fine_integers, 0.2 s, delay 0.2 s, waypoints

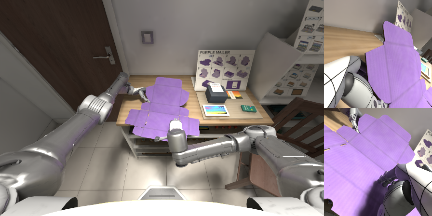R 469 -62 835, 11 -2 -99, 98 -13 11, 104, tips 9 -10 133, 25 112 135, 7 113 135, -11 113 132. L 719 78 857, -55 -68 -48, -82 56 15, 26, tips 15 -29 134, 25 -72 135, 6 -72 135, -12 -77 132. Base. Head 0 50. Camera 133 0 1470, 64 0 -77, 0 -100 0
46878,-6228,83454,23005,20066,1156,10370,874,-1034,13261,2514,11227,13469,658,11290,13528,-1148,11286,13158,71904,7759,85733,10588,-18108,4383,2628,1506,-2945,13437,2464,-7179,13530,615,-7206,13510,-1200,-7726,13180,0,0,0,22,8708

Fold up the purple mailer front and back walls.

49573,-7024,83457,21968,21335,1230,10370,930,-924,13331,2518,11141,13507,649,11386,13527,-1144,11233,13154,71946,7788,85644,10671,-18056,4428,2699,1489,-2941,13439,2468,-7195,13534,616,-7180,13485,-1163,-7578,13210,-8,4,4,48,8697
